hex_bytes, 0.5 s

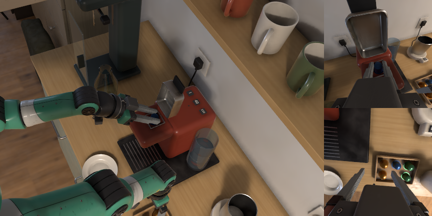R 91 1074 338, 0 100 0, 49 0 -87, 80. L 78 906 559, 78 59 22, 27 0 -96, 25. Base. Camera 1146, 9 83 54, 99 -11 0

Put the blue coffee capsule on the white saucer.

8008008008008008000007358AF5397C4801828BB9800800800
